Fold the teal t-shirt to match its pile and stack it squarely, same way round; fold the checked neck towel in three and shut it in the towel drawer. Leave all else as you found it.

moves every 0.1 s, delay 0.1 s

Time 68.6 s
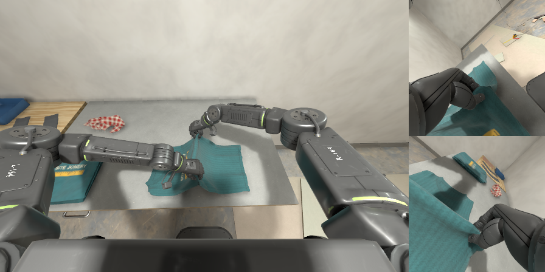C552 R491640357500600501401500516003t512527605i518542605m506542605r489539602l476540592e567570309 L493640304500600500401500486000t517464603i518449607m503454605r489458603l477459592e401569293 E500552

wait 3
R501499498
hold
L501500498
hold
hold
R500499498
hold
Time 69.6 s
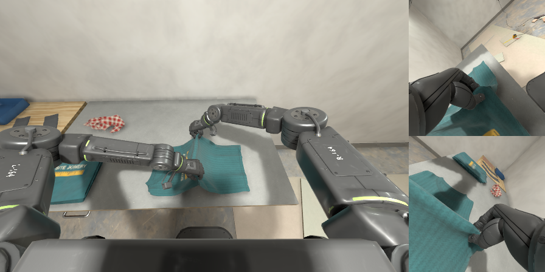C552 R491640357500600501401500516003t512527605i518542605m506542605r489539602l476540592e567570309 L493640304500600500401500486000t517464603i518449607m503454605r489458603l477459592e401569293 E500552

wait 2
R501493499 L501494499
R501486498 L501487499
R501477499 L501477499
R501470499 L500470499
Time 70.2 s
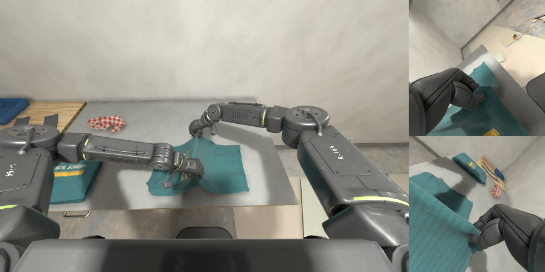C552 R491639357500600501401500516003t512527605i518542605m506542605r489539602l476540592e568569309 L493639304500600500401500486000t517464603i518449607m503454605r489458603l477459592e401568293 E500552

R501465499 L500465499
R501462498 L500463498
R500461498e505477502 L501462498e498475502
R500461498e504477502 L501462498
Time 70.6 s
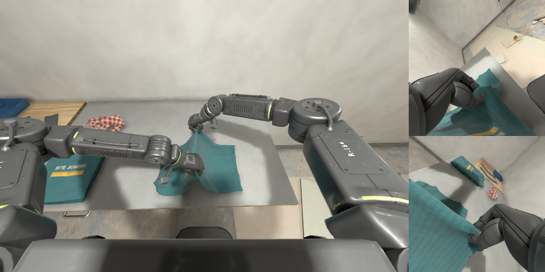C552 R492628357500600501401500516003t512527605i518542605m506542605r489539602l476540592e570563310 L493628304500600500401500486000t517464603i518449607m503454606r489458603l477459592e400563293 E500552

R501462499e504478501 L501462499
R501462498e503480501 L501462499
R501462498e504481500 L501462499
R500461498e502481500 L501462498e499486499
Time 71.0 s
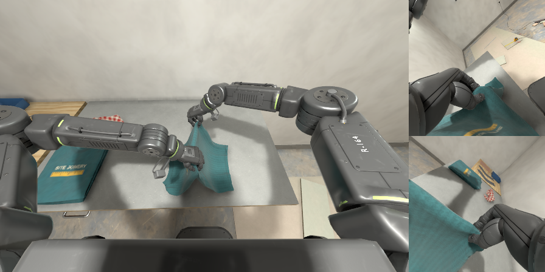C552 R492616357500600501401500516003t512527605i518542605m506542605r489539602l476540592e572556310 L493616304500600500401500486000t517464603i518449607m503454606r489458603l477459592e399555293 E500552

R501462498e502480500 L501463498e497481497
R501462498 L500462498e499479497
R501462499 L500463499e499476497
R501461499 L501462499
